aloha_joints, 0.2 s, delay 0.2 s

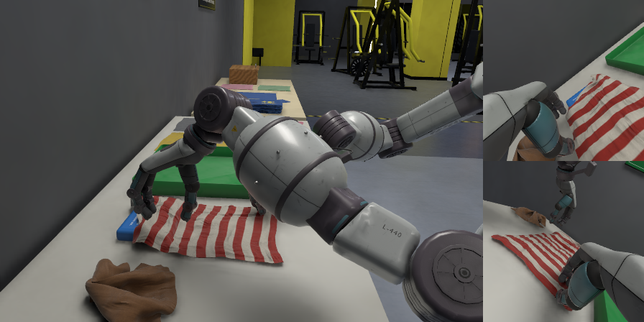R joints 60 44 -48 123 22 -68 45, 691 -104 26, 24 7 -97, 93 27 25, 17, tips 21 39 153, 30 76 155, 6 76 155. L joints 80 21 -41 85 30 -81 30, 901 84 95, 3 -1 -100, -99 13 -3, 56, tips 21 -19 153, 30 -96 155, 6 -96 154. Torso joints 453. Base. Camera 701 849 465, 6 -95 -32, -100 -7 2
[1.389, 0.371, -0.717, 1.490, 0.523, -1.420, 0.519, 0.47, 0.021, -0.019, 0.153, 0.030, -0.096, 0.155, 0.006, -0.096, 0.154, 1.047, 0.771, -0.838, 2.141, 0.380, -1.184, 0.789, 0.14, 0.021, 0.039, 0.153, 0.030, 0.076, 0.155, 0.006, 0.076, 0.155, 0.453, 0.000, 0.000, 0.000]

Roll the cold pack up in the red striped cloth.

[1.456, 0.298, -0.722, 1.308, 0.498, -1.388, 0.505, 0.47, 0.021, -0.019, 0.153, 0.030, -0.096, 0.155, 0.006, -0.096, 0.154, 1.040, 0.772, -0.839, 2.137, 0.374, -1.174, 0.790, 0.18, 0.021, 0.034, 0.154, 0.030, 0.076, 0.155, 0.005, 0.077, 0.154, 0.453, 0.000, 0.000, 0.000]
